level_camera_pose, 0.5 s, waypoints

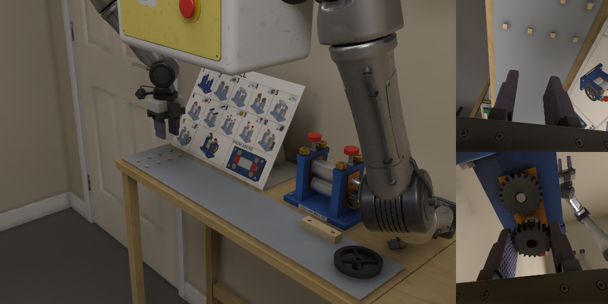R 333 564 1086, -67 0 75, -75 -7 -66, 41. L -170 550 1401, 0 100 0, 75 0 66, 34. Base. Camera 668, 0 40 92, 100 -1 0
R583641521433500575425493434041 L458637600500600500575500566034 B500500500

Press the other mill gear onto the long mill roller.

R581641524434500575425494434032
